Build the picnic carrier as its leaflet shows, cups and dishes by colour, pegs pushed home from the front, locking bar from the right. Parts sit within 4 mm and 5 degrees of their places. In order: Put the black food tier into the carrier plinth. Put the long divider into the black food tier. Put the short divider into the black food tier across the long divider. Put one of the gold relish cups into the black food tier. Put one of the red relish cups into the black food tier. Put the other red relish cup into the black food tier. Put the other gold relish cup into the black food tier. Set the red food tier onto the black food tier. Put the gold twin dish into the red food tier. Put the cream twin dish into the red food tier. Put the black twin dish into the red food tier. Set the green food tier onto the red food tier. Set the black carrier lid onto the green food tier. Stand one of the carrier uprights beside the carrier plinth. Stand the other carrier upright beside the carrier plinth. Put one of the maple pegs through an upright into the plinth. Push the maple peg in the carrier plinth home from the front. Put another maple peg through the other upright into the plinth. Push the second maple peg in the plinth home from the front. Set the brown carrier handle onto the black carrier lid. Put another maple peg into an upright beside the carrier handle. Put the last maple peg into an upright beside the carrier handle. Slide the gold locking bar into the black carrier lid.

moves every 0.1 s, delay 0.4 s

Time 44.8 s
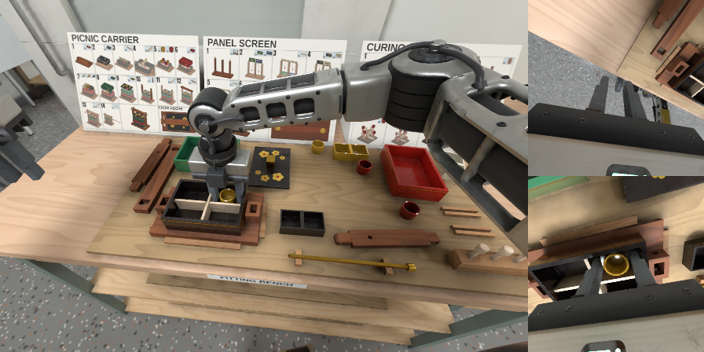C546 R482597328500600500599500489044e551528315 L403564313500600500598500518024e377519247 E490546

R550491498e550488496
R557500498e555493492
R559505497500500500505
R560507497
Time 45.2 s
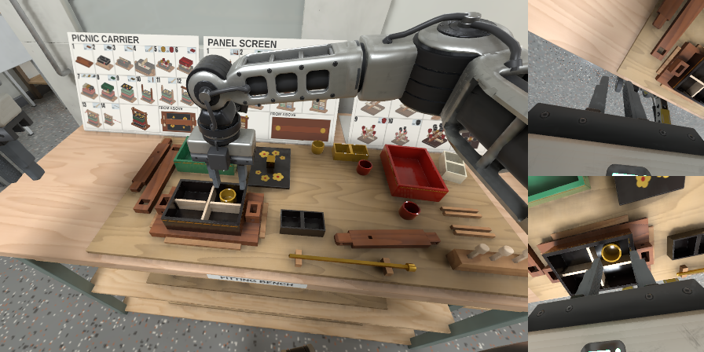C546 R486585328500600500599500489044e555522315 L403564313500600500598500518024e377519247 E490546

R560506497
R559506497
R559506497
R559506498
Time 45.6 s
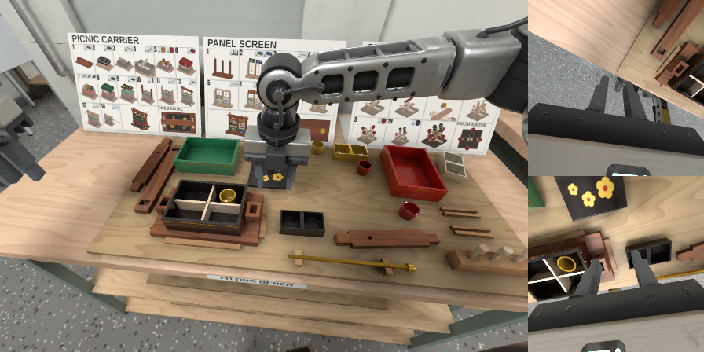C546 R511586327499600500599501489049e578519312 L403565313500600500598500518024e377519247 E490546

R559506498
R559506497
R559506497
R560507498
